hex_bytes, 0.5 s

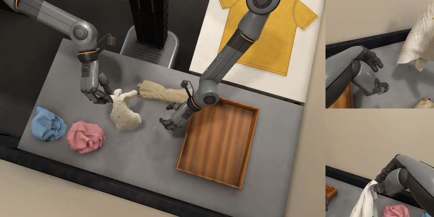R -189 803 203, 39 81 -44, -29 -34 -89, 0, tips 16 36 125, 24 50 125, 6 52 124, -13 48 121. L 13 1001 181, -53 82 21, 37 0 93, 40, tips 17 -18 123, 26 -75 124, 6 -75 125, -15 -75 121. Base. Camera 1165, 0 98 20, 100 0 0

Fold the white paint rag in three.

800800800800800800FFF800800800800800800800800800800800800800800800800800800930800800800800800800800800800800800800800800800
